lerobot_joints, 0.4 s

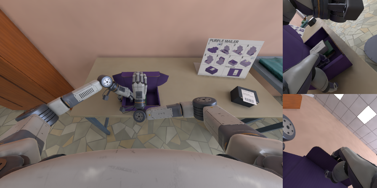R joints 52 16 -102 99 -79 -98 98, 526 27 1017, 100 1 4, -4 4 100, 22, tips 15 29 124, 21 66 126, 4 65 126, -12 65 122, -27 69 109. L joints 46 40 -63 93 84 -63 -51, 494 116 799, 1 3 -100, 0 100 3, 60, tips 15 -10 125, 21 -85 126, 4 -84 126, -12 -84 122, -27 -86 109. Torso joints 701. Base. Head 0 54. Camera 121 -1 1402, 58 0 -81, 0 -100 0
{"right_j1.pos": 52.3, "right_j2.pos": 16.3, "right_j3.pos": -102.1, "right_j4.pos": 98.6, "right_j5.pos": -79.1, "right_j6.pos": -98.1, "right_j7.pos": 98.2, "right_grip.pos": 22, "right_thumb_x.pos": 14.8, "right_thumb_y.pos": 28.8, "right_thumb_z.pos": 124.0, "right_index_x.pos": 20.8, "right_index_y.pos": 65.7, "right_index_z.pos": 125.7, "right_middle_x.pos": 4.2, "right_middle_y.pos": 65.0, "right_middle_z.pos": 125.7, "right_ring_x.pos": -12.4, "right_ring_y.pos": 65.4, "right_ring_z.pos": 121.9, "right_little_x.pos": -27.3, "right_little_y.pos": 69.3, "right_little_z.pos": 108.7, "left_j1.pos": 46.2, "left_j2.pos": 40.0, "left_j3.pos": -62.7, "left_j4.pos": 92.8, "left_j5.pos": 84.3, "left_j6.pos": -63.5, "left_j7.pos": -51.4, "left_grip.pos": 62, "left_thumb_x.pos": 15.1, "left_thumb_y.pos": -9.7, "left_thumb_z.pos": 124.9, "left_index_x.pos": 21.0, "left_index_y.pos": -84.5, "left_index_z.pos": 125.9, "left_middle_x.pos": 3.6, "left_middle_y.pos": -83.9, "left_middle_z.pos": 125.6, "left_ring_x.pos": -12.1, "left_ring_y.pos": -84.3, "left_ring_z.pos": 121.5, "left_little_x.pos": -27.2, "left_little_y.pos": -86.4, "left_little_z.pos": 109.5, "t1.pos": 700.8, "forward.pos": 0.0, "left.pos": 0.0, "turn_left.pos": 0.0, "pan.pos": 0.0, "tilt.pos": 54.3}

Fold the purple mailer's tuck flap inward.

{"right_j1.pos": 47.8, "right_j2.pos": 16.0, "right_j3.pos": -96.2, "right_j4.pos": 105.5, "right_j5.pos": -70.4, "right_j6.pos": -95.2, "right_j7.pos": 93.0, "right_grip.pos": 20, "right_thumb_x.pos": 14.8, "right_thumb_y.pos": 29.0, "right_thumb_z.pos": 124.0, "right_index_x.pos": 20.8, "right_index_y.pos": 62.6, "right_index_z.pos": 125.2, "right_middle_x.pos": 4.7, "right_middle_y.pos": 63.6, "right_middle_z.pos": 125.5, "right_ring_x.pos": -12.4, "right_ring_y.pos": 63.9, "right_ring_z.pos": 121.7, "right_little_x.pos": -27.3, "right_little_y.pos": 66.4, "right_little_z.pos": 108.7, "left_j1.pos": 46.3, "left_j2.pos": 39.7, "left_j3.pos": -63.3, "left_j4.pos": 92.2, "left_j5.pos": 83.4, "left_j6.pos": -63.9, "left_j7.pos": -51.2, "left_grip.pos": 63, "left_thumb_x.pos": 15.2, "left_thumb_y.pos": -9.5, "left_thumb_z.pos": 124.9, "left_index_x.pos": 21.7, "left_index_y.pos": -83.7, "left_index_z.pos": 126.2, "left_middle_x.pos": 2.9, "left_middle_y.pos": -86.1, "left_middle_z.pos": 126.3, "left_ring_x.pos": -12.2, "left_ring_y.pos": -84.2, "left_ring_z.pos": 121.5, "left_little_x.pos": -27.4, "left_little_y.pos": -86.4, "left_little_z.pos": 109.4, "t1.pos": 699.0, "forward.pos": 0.0, "left.pos": 0.0, "turn_left.pos": 0.0, "pan.pos": -0.2, "tilt.pos": 54.3}
